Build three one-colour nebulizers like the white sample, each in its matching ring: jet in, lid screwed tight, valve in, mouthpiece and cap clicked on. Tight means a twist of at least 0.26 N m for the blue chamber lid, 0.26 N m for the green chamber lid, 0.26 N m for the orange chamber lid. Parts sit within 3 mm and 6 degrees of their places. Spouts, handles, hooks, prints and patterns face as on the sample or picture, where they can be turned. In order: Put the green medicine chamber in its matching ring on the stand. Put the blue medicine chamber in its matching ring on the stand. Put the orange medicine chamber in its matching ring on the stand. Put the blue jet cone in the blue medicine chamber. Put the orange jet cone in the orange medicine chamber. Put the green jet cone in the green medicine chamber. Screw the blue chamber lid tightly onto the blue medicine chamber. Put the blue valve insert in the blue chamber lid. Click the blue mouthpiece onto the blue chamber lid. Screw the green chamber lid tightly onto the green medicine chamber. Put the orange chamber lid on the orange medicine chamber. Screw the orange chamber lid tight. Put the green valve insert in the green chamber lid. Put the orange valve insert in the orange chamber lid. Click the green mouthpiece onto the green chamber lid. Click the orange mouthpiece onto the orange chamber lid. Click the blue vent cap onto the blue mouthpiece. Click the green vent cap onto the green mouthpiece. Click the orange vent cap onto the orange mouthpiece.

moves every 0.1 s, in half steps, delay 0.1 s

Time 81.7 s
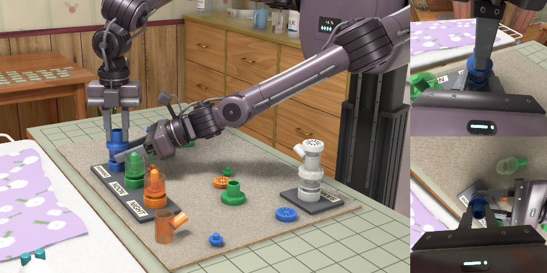C520 R453602536500600500599500488025e492518599 L453611536408539501501499600040e581544518

R506502503500604500500e507508487
R506500503500606500500e508504486
R506500503500606500500
R506500503500600500500e504516490
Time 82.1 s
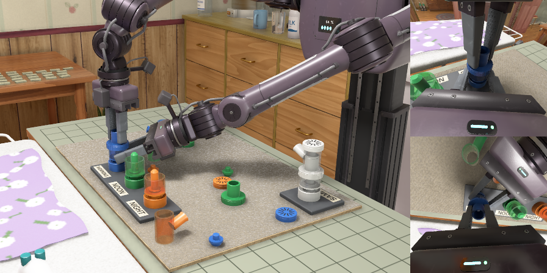C520 R453602536500600500561500421025e492517599 L453611536408539501501499600040e580544518

R506500503500580500500
R506500503500556500500
R506500503500528500500
hold
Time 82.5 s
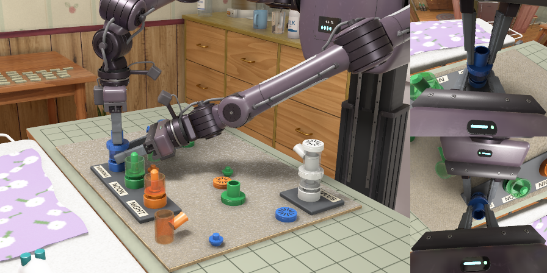C520 R453602536500600500513500401025e492519599 L453611536408539501501499600040e581544518

hold
R506500503500500500510
hold
hold
hold
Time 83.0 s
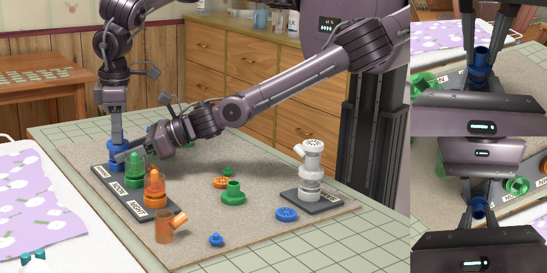C520 R453603536500600500512500401034e492520599 L453611536408539501501499600040e581544518

R503498503500498500500
R503496503500486500500
R504496501500466500500
R504496501500436500500
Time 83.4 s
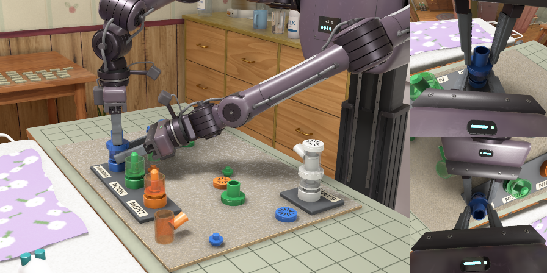C520 R453603536500600500520500402035e492520599 L453611536408539501501500600040e581544518

R506498503500410500500e510488487
R506498503500398500500
R506498503500396500500
R504498501500398500500
